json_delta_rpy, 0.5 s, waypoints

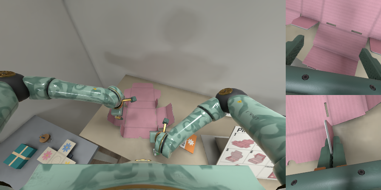R 298 -90 37, 47 -1 -88, -3 -100 0, 2. L 412 129 123, 28 -1 -96, -96 3 -28, 106. Base. Head 0 52. Camera 120 1 633, 62 0 -79, 1 -100 0

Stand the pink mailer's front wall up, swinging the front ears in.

{"right": {"position": {"x": 6.5, "y": 0.2, "z": 3.7}, "rotation": {"roll": 0.0, "pitch": 9.4, "yaw": 0.0}, "grip": 0.00}, "left": {"position": {"x": 0.3, "y": 0.0, "z": -0.4}}}
